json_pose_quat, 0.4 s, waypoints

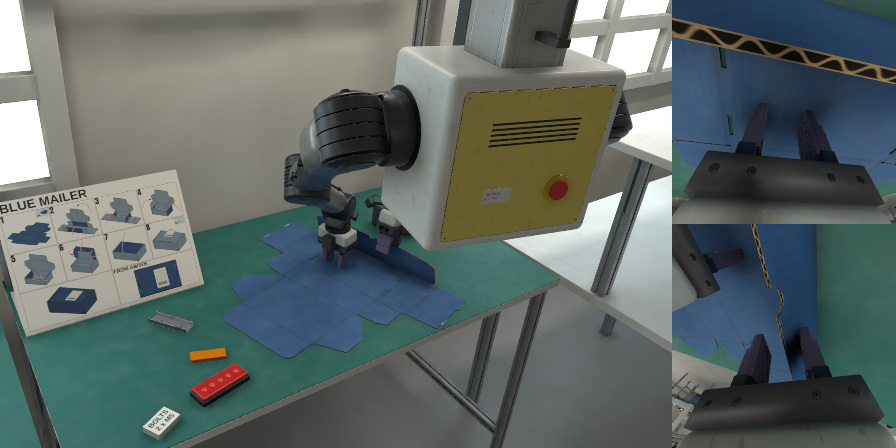R 492 -99 873, -15 25 -96, 49 -82 -29, 38. L 552 23 815, 2 -3 -100, -85 -52 0, 39. Base. Camera -767 589 1733, 80 -34 -49, -35 -93 7
{"right": {"position": [0.492, -0.099, 0.873], "rotation": [0.141, -0.954, -0.262, 0.040], "gripper": 0.038}, "left": {"position": [0.552, 0.023, 0.815], "rotation": [0.009, 0.873, -0.488, 0.014], "gripper": 0.039}, "base": [0.000, 0.000, 0.000]}

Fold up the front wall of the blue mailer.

{"right": {"position": [0.512, -0.133, 0.865], "rotation": [0.086, -0.961, -0.263, 0.023], "gripper": 0.008}, "left": {"position": [0.551, 0.023, 0.812], "rotation": [0.013, 0.871, -0.490, 0.023], "gripper": 0.040}}
